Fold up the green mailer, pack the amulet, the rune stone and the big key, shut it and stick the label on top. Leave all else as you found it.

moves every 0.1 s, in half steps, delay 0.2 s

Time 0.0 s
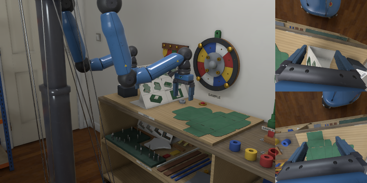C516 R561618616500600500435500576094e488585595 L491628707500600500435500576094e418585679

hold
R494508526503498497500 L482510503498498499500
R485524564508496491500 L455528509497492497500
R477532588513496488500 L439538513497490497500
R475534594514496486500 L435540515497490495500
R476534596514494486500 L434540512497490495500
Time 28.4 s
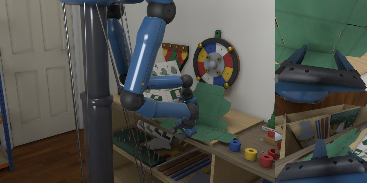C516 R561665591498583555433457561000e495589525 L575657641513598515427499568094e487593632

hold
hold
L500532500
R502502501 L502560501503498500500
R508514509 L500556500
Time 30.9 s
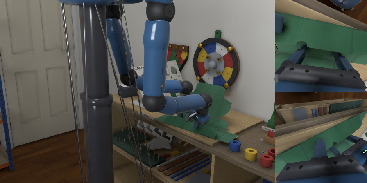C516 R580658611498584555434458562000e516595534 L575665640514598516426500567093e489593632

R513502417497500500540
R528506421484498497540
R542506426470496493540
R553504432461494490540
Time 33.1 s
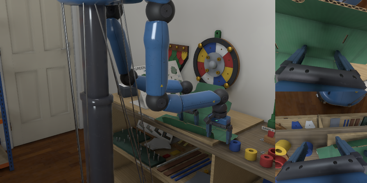C516 R603659577507599513427497568094e526595540 L575665640514598516426500567093e489593632

R506480579507500495500
R481484578508500494500
R456500567509500492500
R442514550512500492500
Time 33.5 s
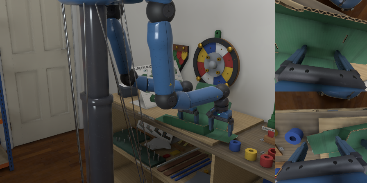C516 R605655593511598516426497567094e530595543 L575665640514598516426500567093e489593632

R440522525
R448522506
R472514499500500500500
R501504498
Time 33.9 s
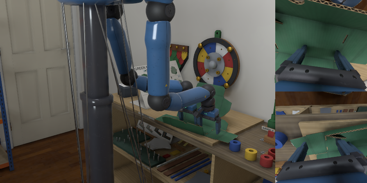C516 R592659600515597521426497567094e522595538 L575665640514598516426500567093e489593632

R544488498499500502500
R579478496498500506500
R597484494494500510500
R601498492491500513500
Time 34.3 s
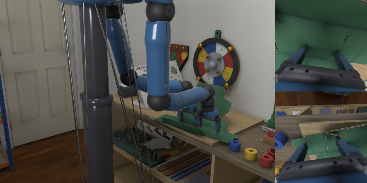C516 R599656599514597520426496568094e527595541 L575665640514598516426500567093e489593632

R601508499493498515500
R600512509494498513500
R599514516495500512500
R596514524495500512500
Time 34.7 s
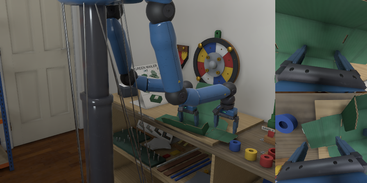C516 R621657599503599515426492567094e549590553 L575665640514598516426500567093e489593632

R581514537
R566512549
R538518554
R510522553500500500500
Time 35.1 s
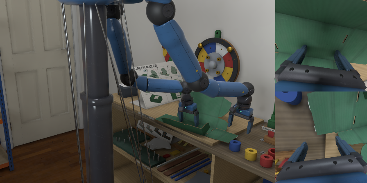C516 R639659607498599513427489567094e572577564 L575665640514598516426500567093e489593632

R485520530501500498500
R474510494504500495500
R468502470507502495500
R461490469505502494500
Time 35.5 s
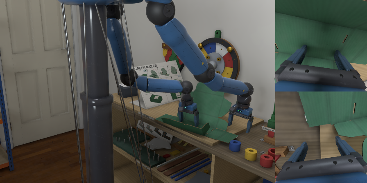C516 R637662612500599515426490567094e572576567 L575665640514598516426500567093e489593632

R444480476502500491500
R431476494499500489500
R428478517495500490500
R432490537
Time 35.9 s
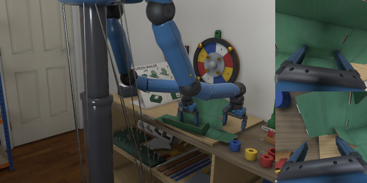C516 R625657607507598517427493568094e554588557 L575665640514598516426500567093e489593632

R440506549498500499500
R455520553
R477528551
R498524540
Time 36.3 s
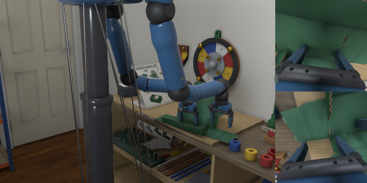C516 R612657617510598515427497568094e545591557 L575665640514598516426500567093e489593632

R503514521
R511498491
R526482454
R546472434
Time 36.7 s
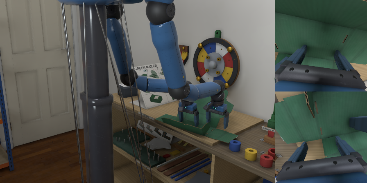C516 R611659621510598515426497568094e547590560 L575665640514598516426500567093e489593632

R563468438
R559468458499488502500
R533468483498466499500
R507470498497448497500
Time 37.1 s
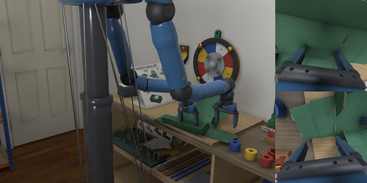C516 R622652608509598516424496565094e550589556 L575665640514598516426500567093e489593632

R495474503497442497500
R486480504497442497500
R476492506498442499500
R469500508498442499500
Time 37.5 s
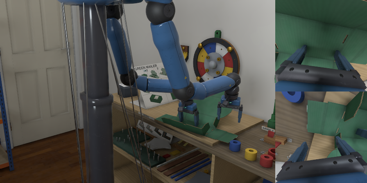C516 R621646608504598517404499528094e551589556 L575665640514598516426500567093e489593632

R468502507498442499500
R466504506498442499500
R465504507498442499500
R467502508498442499500
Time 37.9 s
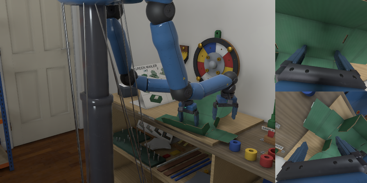C516 R613645609498599517401501484094e548590556 L575665640514598516426500567093e489593632

R465504507498442499500
R465504507498442499500
R465502507498442499500
R475502505498454499500
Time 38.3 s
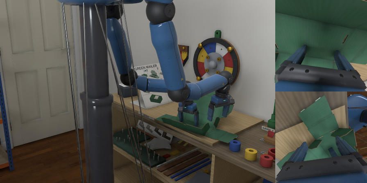C516 R605645611493599513418502443094e545591555 L575665640514598516426500567093e489593632

R489502504500476500500
hold
hold
R506510502
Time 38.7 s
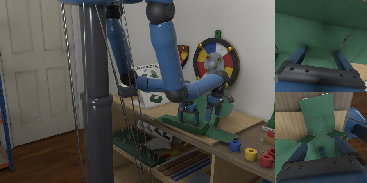C516 R601645611491599511433503426094e544591555 L575665640514598516426500567093e489593632

R507518504498502499500
R507526504
R504530501500500500483
R503524500
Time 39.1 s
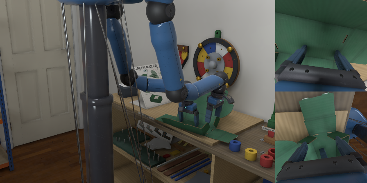C516 R601648612492599511432503427093e544591556 L575665640514598516426500567093e489593632

R498526496500500500469
R497528495
R498528496499500502469
R500526497
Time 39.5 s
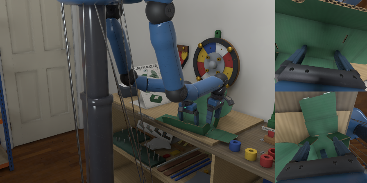C516 R601649612493599512432504427064e544591555 L575665640515598516426500567093e489593632

R500524497500500500485
R500524497501500498500
R501522498503500500488
R500526497503500500500
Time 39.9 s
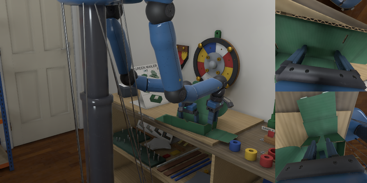C516 R601651611494599513432506427034e542592554 L575665640515598516426500567093e489593632

R501522498501500498492
R500526497
R500522497500500500500 L496522502
R501524498 L496500502
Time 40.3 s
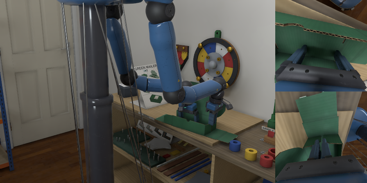C516 R601654611496599515433509427011e541592553 L575665640515598516426500567093e489593632

L493474499
L483440489499502502500
L467420480
L454418477496500502500
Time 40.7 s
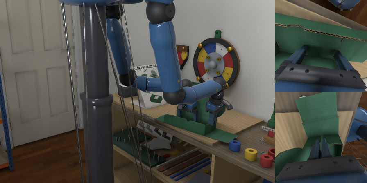C516 R601654611495599516433509427011e541593553 L573658639514598516427499568094e486594632

R501522498 L446426480
L430452493496500502500
L417478505496500502500
L412508517496500502500
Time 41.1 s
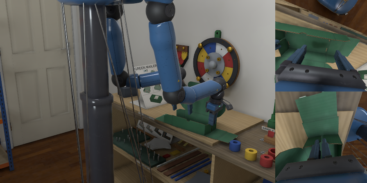C516 R601654611496599516433509427011e541593553 L560643635514598513427501568094e473595632

L413530525496498502500
L414540530496498502500
L416542531497500503500
L417542529497500503500
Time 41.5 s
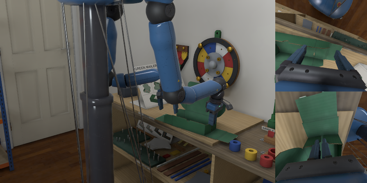C516 R601654611496599516433509427011e541593553 L540647640513599510426503567094e453594632

L423538526496500502500
L454524516
L488508505
hold
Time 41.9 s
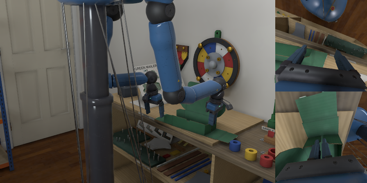C516 R601654611496599516433509427011e541593553 L524655645512599508426504567094e439590627

hold
hold
hold
L506502502
L507504504
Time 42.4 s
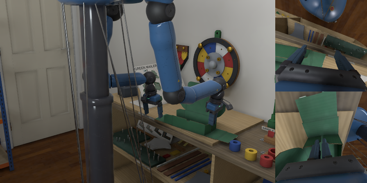C516 R601654611496599516433509427011e541593553 L524655645512599508426503567094e439590627

hold
hold
hold
L529514527
L554528551
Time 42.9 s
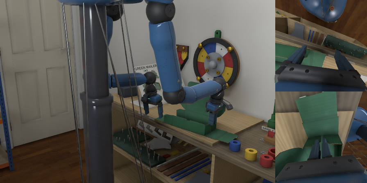C516 R601654611496599516433509427011e541593553 L524655645512599508426503567094e439590627

L571522550499500502500
L577512536497500503500
L583508513496500505500
L581508488496500505500
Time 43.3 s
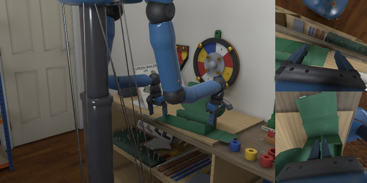C516 R601654611496599516433509427011e541593553 L536659654512599507426504567094e455594628

L571508460496500505500
L553508440496500505500
L532506435497500503500
L511502444
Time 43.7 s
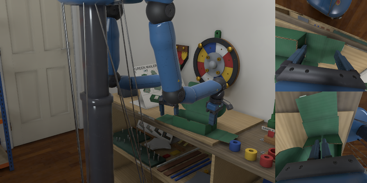C516 R601654611496599516433509427011e541592553 L551660649508600504426503568094e470595633

L500502469
L498502499
L495500540
L487498581501500498500
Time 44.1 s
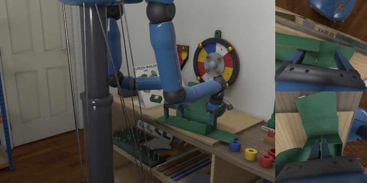C516 R601654611496599516433509427011e541593553 L553661640507600504426503567094e470595633

L476494596501500493500
L468488596503500487500
L468486596503500484500
L478486597501498483500
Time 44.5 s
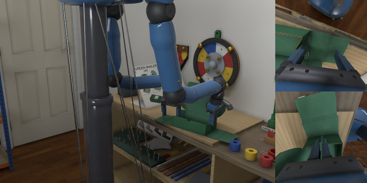C516 R601654611496599516433509427011e541593552 L549660656511599504426506567094e465595631

L507494593502498488500
L538504585502500494500
L553512564
L554518535503500500500
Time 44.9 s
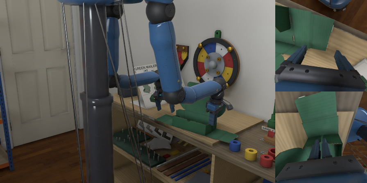C516 R601654611496599516433510427011e541593553 L547657676522598504427513567094e469595632

L526516494508498494500
L495512456516496487500
L482502432524496487500
L487494426529498488500
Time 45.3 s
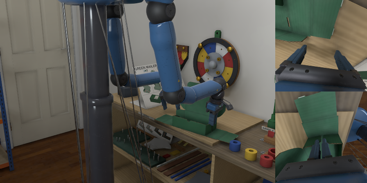C516 R601654611496599516433509427011e541593552 L554661680525596509427513567094e470595633

L508492426525498492500
L534496429517500499500
L553504440511500499500
L561512453505500497500
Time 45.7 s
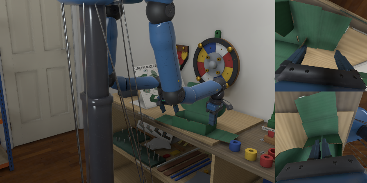C516 R601654611496599516433509427011e541593553 L553659664531591528426505567094e459595631

L562512477
L555508500
L535504506
L506502505
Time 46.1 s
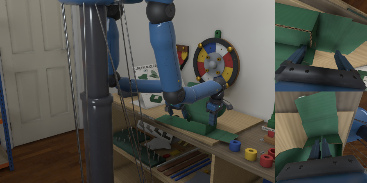C516 R601654611496599516433509427011e541593553 L566661656533589532426503567094e470595633

L466496513
L432490524499500502500
L427478543497500503500
L438472560495500506460
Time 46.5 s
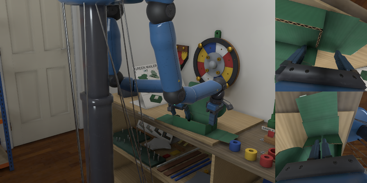C516 R601654611496599516432509427011e541592553 L563660658533589531426504568094e463595632

L445486561489500517460
L446506554481500526460
L447516550475500529500
L447518550474500530460
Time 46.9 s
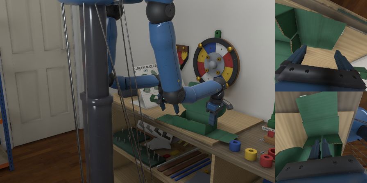C516 R601654611496599516433509427011e541592553 L548656669525594524426502568094e460595629

L446516551476500532469
L449516548477500530500
L470510529484500518500
hold
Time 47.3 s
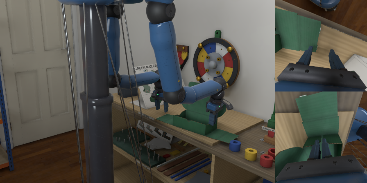C516 R601654611496599516433509427011e541592553 L536660680504600506426499568054e470595633

hold
hold
hold
hold
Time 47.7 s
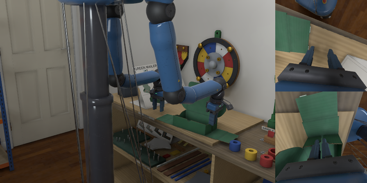C516 R601654611496599516433509427011e541592553 L533660682499600501427499568046e471595634

hold
hold
L510520501502500501500
L517536501
L514532502
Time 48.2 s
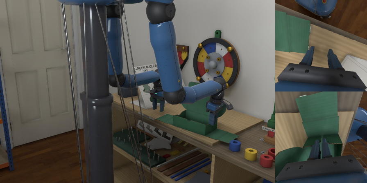C516 R601654611496599516433509427011e541592553 L533661683499600501427498568046e471595634

L508522499
L507510495
L508506494
L509506492499502502500
